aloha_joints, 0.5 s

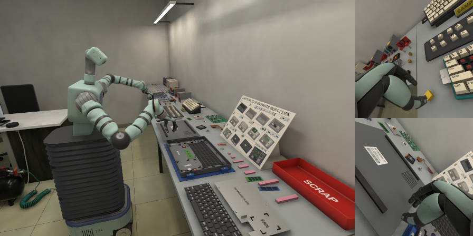R joints 41 52 -18 116 74 -103 66, 542 -243 70, 1 -1 -100, 99 15 1, 23, tips 13 22 105, 18 57 105, 4 57 106. L joints 39 100 -43 90 86 -52 62, 520 576 76, 0 0 -100, -87 -49 0, 17, tips 13 -19 104, 13 -60 105, 5 -37 63. Torso joints 179. Base. Camera 317 -1350 534, 23 92 -32, 97 -25 -3
[0.686, 1.740, -0.752, 1.576, 1.499, -0.907, 1.091, 0.21, 0.013, -0.019, 0.104, 0.013, -0.060, 0.105, 0.005, -0.037, 0.063, 0.723, 0.900, -0.315, 2.019, 1.295, -1.791, 1.153, 0.29, 0.013, 0.022, 0.105, 0.018, 0.057, 0.105, 0.004, 0.057, 0.106, 0.179, 0.000, 0.000, 0.000]

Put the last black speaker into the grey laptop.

[0.702, 1.707, -0.757, 1.526, 1.461, -0.948, 1.161, 0.22, 0.013, -0.018, 0.104, 0.013, -0.060, 0.105, 0.005, -0.037, 0.062, 0.979, 0.597, -0.593, 1.955, 1.206, -2.002, 1.454, 0.29, 0.013, 0.021, 0.105, 0.018, 0.056, 0.105, 0.004, 0.057, 0.106, 0.178, 0.000, 0.000, 0.000]
